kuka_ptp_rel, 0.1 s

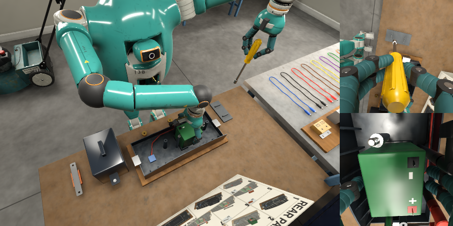R joints 96 25 -80 78 93 -83 -107, 464 36 107, -1 0 -100, -100 1 1, 86, tips 0 -54 145, 12 50 147, -12 50 147. L joints 109 86 -72 103 -64 106 54, 391 318 363, 0 0 -100, 99 16 0, 13, tips 0 16 145, 12 -12 145, -12 -16 146. Torso joints 486. Base. Camera 704 -227 742, -46 31 -83, 47 88 6

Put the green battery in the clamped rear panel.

R: PTP_REL {A1 0.09, A2 0.05, A3 0.07, A4 0.07, A5 0.06, A6 -0.09, A7 0.04}
R: GRIP(86.8)
L: GRIP(0.0)
